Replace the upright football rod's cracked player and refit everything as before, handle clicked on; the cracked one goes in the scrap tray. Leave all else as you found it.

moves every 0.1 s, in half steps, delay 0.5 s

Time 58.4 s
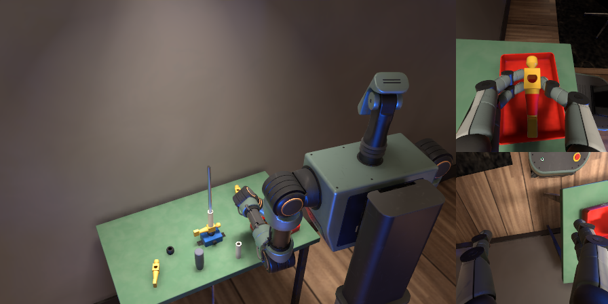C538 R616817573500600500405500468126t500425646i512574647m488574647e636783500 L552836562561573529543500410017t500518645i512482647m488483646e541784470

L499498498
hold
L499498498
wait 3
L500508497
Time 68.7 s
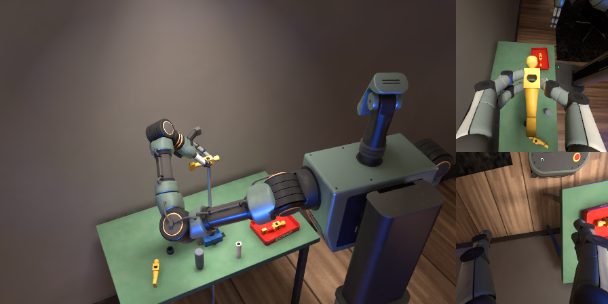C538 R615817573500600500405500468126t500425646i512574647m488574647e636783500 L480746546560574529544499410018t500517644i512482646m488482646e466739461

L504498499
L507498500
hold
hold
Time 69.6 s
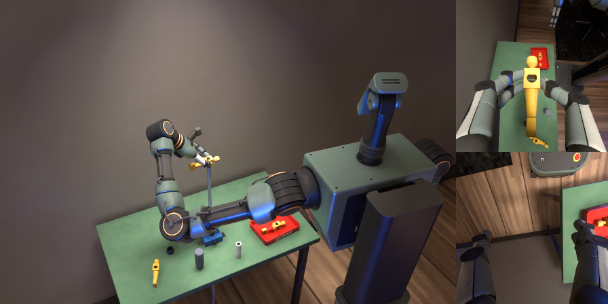C538 R615817573500600500405500468126t500425646i512574647m488574647e636783500 L480746546560574529544499410018t500517644i512482646m488482646e466739461

L503510498
L503510498
L503506498
hold
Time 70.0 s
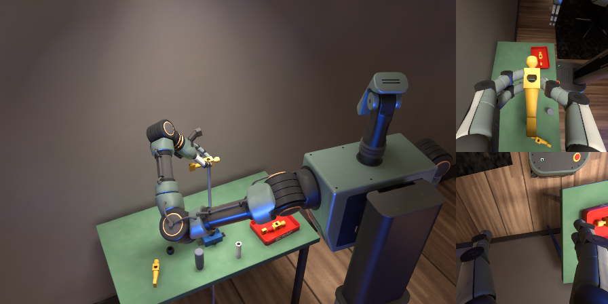C538 R615817573500600500405500468126t500425646i512574647m488574647e636783500 L480747546560575529542502409018t500517644i512482646m488482646e466739460

hold
L502498499
hold
L503504498
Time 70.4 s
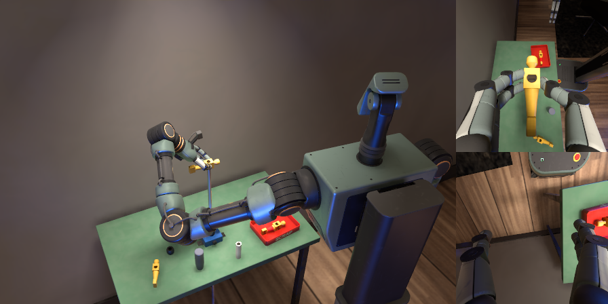C538 R615817573500600500405500468126t500425646i512574647m488574647e636783500 L481750546559575529541503409018t500517644i512482646m488482646e466739460

L503514498
L503534498
L502558499
L502580499
L502590499
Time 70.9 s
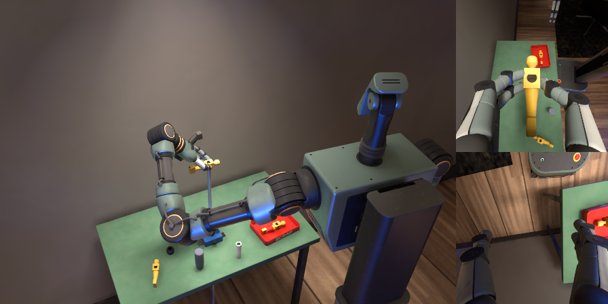C538 R615817573500600500405500468126t500425646i512574647m488574647e636783500 L481750546559575529541503409018t500517644i512482646m488482646e466740459

L503594498
L503596498
L503594498
L502596499
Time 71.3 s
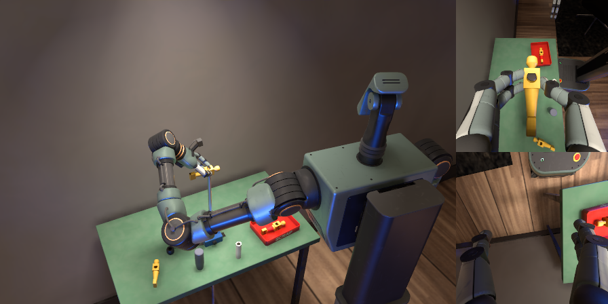C538 R615817573500600500405500468126t500425646i512574647m488574647e636783500 L480760546559575529541503409018t500517644i512482646m488482646e467742458

L502592499t500473486i500526488m500522490
L503588498i500525488
L503574498t500471485i500527487m500524489
L502554499t500473486i500525488m500522490
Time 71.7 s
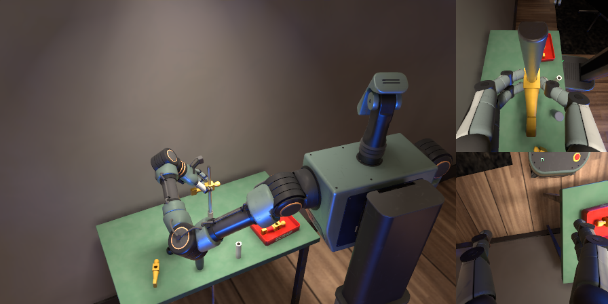C538 R615817573500600500405500468126t500425646i512574647m488574647e636783500 L481782546560575529541503409018t500517644i512482646m488482646e474752456

L502536499t500469483i500528486m500525488
L502522499t500474487i500524489m500521491
L503512498t500475488
hold
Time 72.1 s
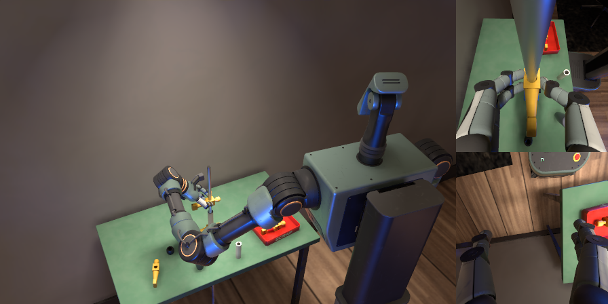C538 R615817573500600500405500468126t500425646i512574647m488574647e636783500 L481801546560575529541503409018t500517644i512482646m488483646e480760457

hold
hold
hold
Lt500480492i500518493m500516494
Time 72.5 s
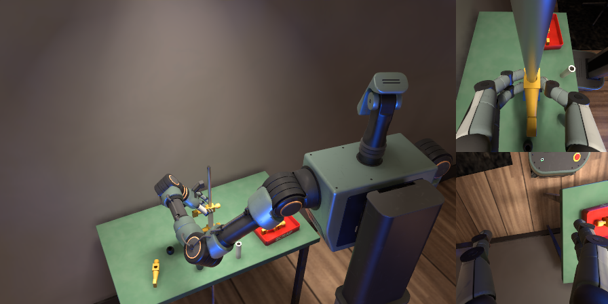C538 R615817573500600500405500468126t500425646i512574647m488574647e636783500 L481807546559575529541503409018t500517644i512482646m488483646e482762458

L502496499500498500500t500493498i500506498m500506498
Lt500501500i500499500m500499500
Lt500502500i500498500m500498500
Lt500503499i500497500m500497500
L502496499t500503500i500496500m500496500
L496490495t500512500i500488500m500488500
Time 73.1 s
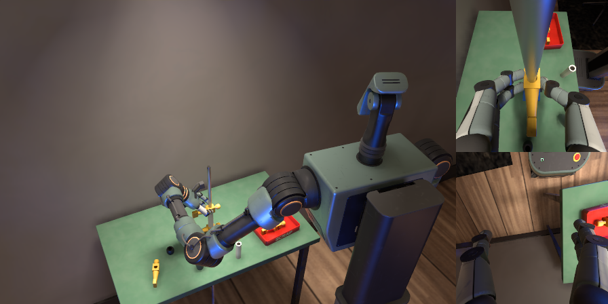C538 R615817573500600500405500468126t500425646i512574647m488574647e636783500 L481807546559575529541503409018t500518645i512482646m488483646e483762458

L487478490502502499500t500512500
L471462481505500496500t500509500m500491500
L459450471508496494500t500504500
L457454452512496486500
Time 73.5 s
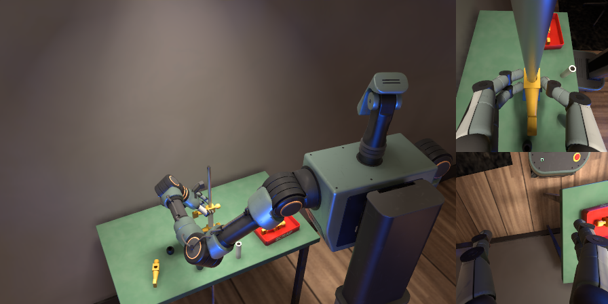C538 R615817573500600500405500468126t500425646i512574647m488574647e636783500 L480807546559575529542503409024t500521645i512479646m488480646e482762458

L469468438518496477500
L494486435520492473500
L518500437521488472500
L538514444520484473500
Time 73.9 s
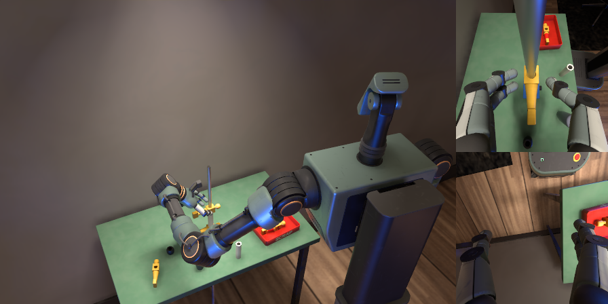C538 R615817573500600500405500468126t500425646i512574647m488574647e636783500 L477803544560574530542503409046t500532645i512468646m488469646e479759456

L551524447517478475500
L558534454515476476500
L561542458513474478500
L561550462513470480500
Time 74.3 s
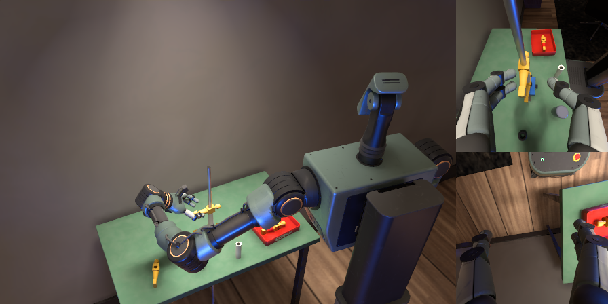C538 R615817573500600500405500468126t500425646i512574647m488574647e636783500 L472797532569559542547508412049t500533645i512467646m488467646e471743438

L560552463512470483500
L561558468512470483500
L559562472511470484500
L557566475511470484500
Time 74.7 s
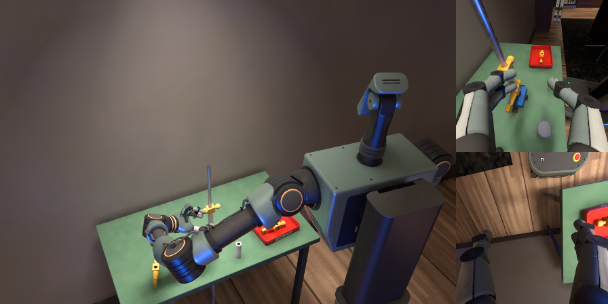C538 R615817573500600500405500468126t500425646i512574647m488574647e636783501 L482803522570541559562508422049t500533645i512467646m488467646e473737426

L553566481510470487500
L547564490512472489500
L539558496510476490500
L527540503507484492500
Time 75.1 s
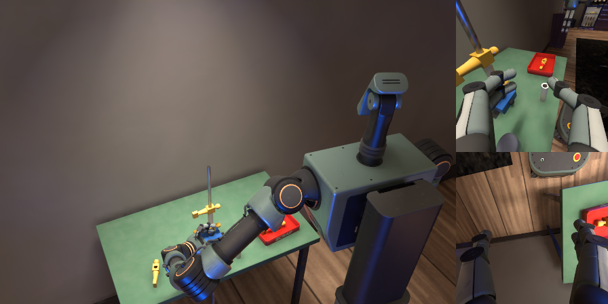C538 R615817573500600500405500468126t500425646i512574647m488574647e636783501 L494814515559526577578506438049t500533645i512467646m488467646e487748415

L515524506504490495500
L506510505
hold
L502498499
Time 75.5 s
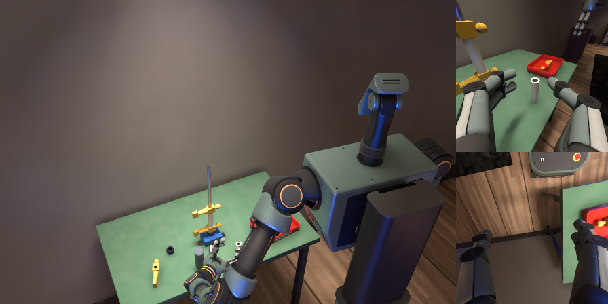C538 R615817573500600500405500468126t500425646i512574647m488574647e636783501 L503828512543514589590502456049t500533645i512467646m488467646e508763414

hold
L503500500t500496500i500504500m500503500
L506506508i500505500m500504500
L509512518t500496500m500504500
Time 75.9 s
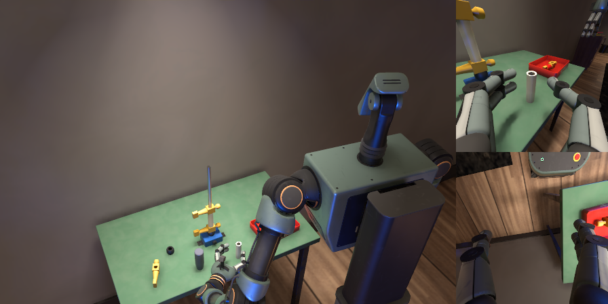C538 R615817573500600500405500468126t500425646i512574647m488574647e636783501 L506833514537510592593500462049t500533645i512467646m488467646e512766416

L513522530t500496500i500505500m500504500
L517526540t500496500i500505500m500504500
L517526537t500496500i500505500m500504500
L513518525t500496500i500504500m500504500
L507510512500500500500t500496500i500504500m500504500
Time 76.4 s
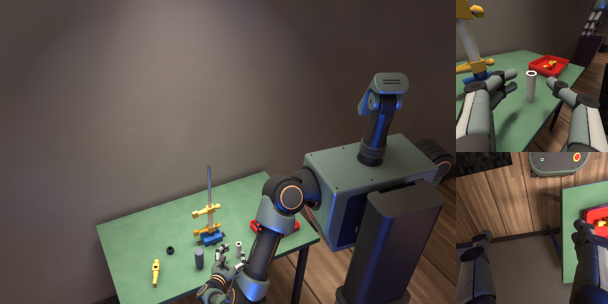C538 R615817573500600500405500468126t500425646i512574647m488574647e636783501 L507834515537511592593500462043t500530645i512471646m488470646e513768417

Lt500496500i500504500m500504500
Lt500496500i500504500m500504500
Lt500496500i500504500m500504500
Lt500496500i500504500m500504500
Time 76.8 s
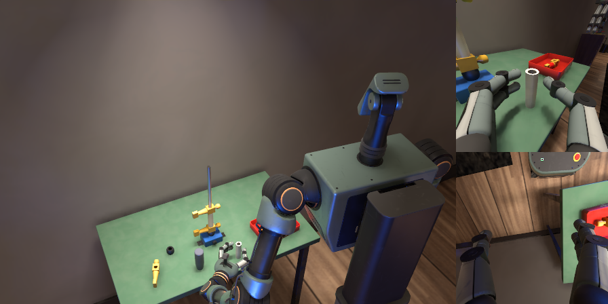C538 R615817573500600500405500468126t500425646i512574647m488574647e636783501 L509839522537511592593500462033t500526645i512476646m488474646e517774425

Lt500496500i500504500m500504500
Lt500501500i500500501m500504500
L502498499i500499500m500501500
Lt500494498i500505498m500502499
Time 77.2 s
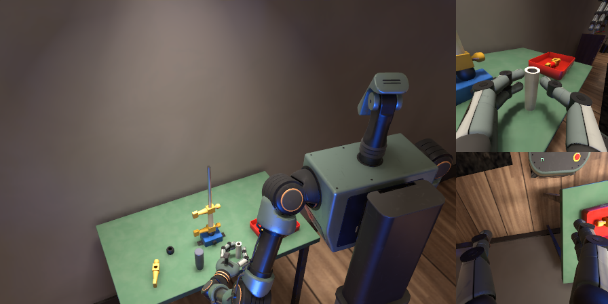C538 R615817573500600500405500468126t500425646i512574647m488574647e636783501 L510840523537510592593500462023t500520645i512481646m488479646e517774425

Lt500488496i500509497m500507498
L502496499t500484494i500512495m500510496
L502486499t500486495i500512496m500511496
L499470498500502500500
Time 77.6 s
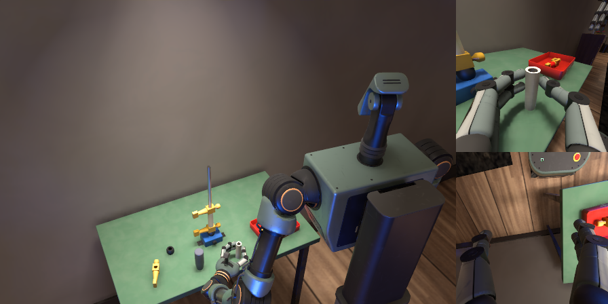C538 R615817573500600500405500468126t500425646i512574647m488574647e636783501 L510840523537511592593500462021t500520645i512482647m488482646e517774425

L489448496500512500500
L484430495500522500500
L490412500500532500500
L506402508500534500500
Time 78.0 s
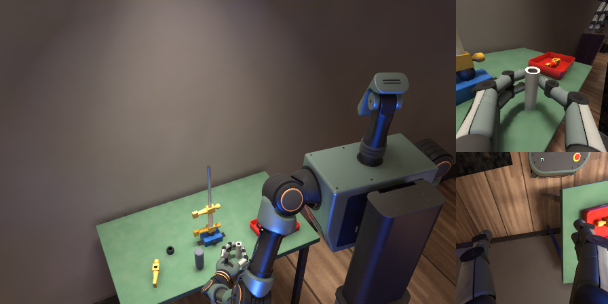C538 R615817573500600500405500468126t500425646i512574647m488574647e636783501 L510839523537511592593500462016t500517645i512484646m488483646e517774425

L526396518500532500500
L541396525502528499500
L546398528502526499500
L547400530500524500500
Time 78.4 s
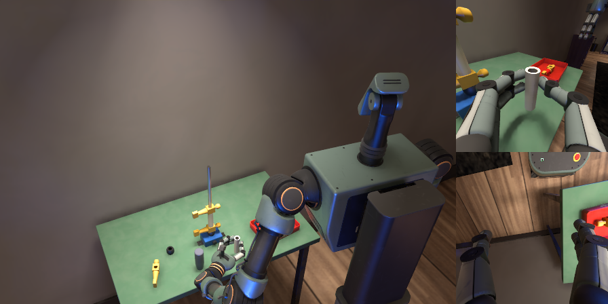C538 R615817573500600500405500468126t500425646i512574647m488574647e636783501 L508828522547511588588500453016t500517645i512484646m488483646e511769421

L545400534500522500500
L541400535500520497500
L537396537502518499500
L530396537500518500500
